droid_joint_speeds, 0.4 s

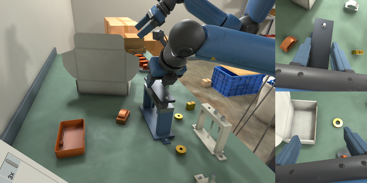R joints 11 6 112 4 -73 161, 608 -298 252, 72 -6 -69, 8 -98 17, 94. L joints -7 15 84 37 -85 111, 560 26 148, 14 -62 -77, -98 -22 0, 44. Torso joints 830. Base. Camera 646 540 399, -4 -87 -49, -100 3 3

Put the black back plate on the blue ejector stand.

[0.00, 0.00, 0.00, 0.00, 0.00, 0.00, 0.00, 0.00, 0.00, -0.05, 0.01, 0.03, -0.03, 0.39, 0.000, 0.000, 0.000, 0.000]
